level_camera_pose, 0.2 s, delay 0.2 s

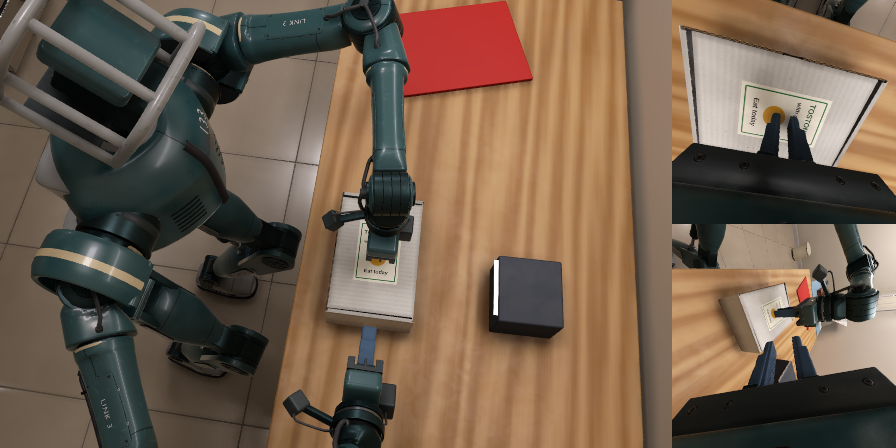R 46 897 214, 13 45 88, 5 -89 45, 24. L 78 1014 409, 0 100 0, 13 0 99, 12. Base. Camera 1098, 0 91 41, 100 0 0
R511724304513545588505411545024 L519753352500600500513500599012 B500500500

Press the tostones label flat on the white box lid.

R512724304 L518751346500600500513500599012
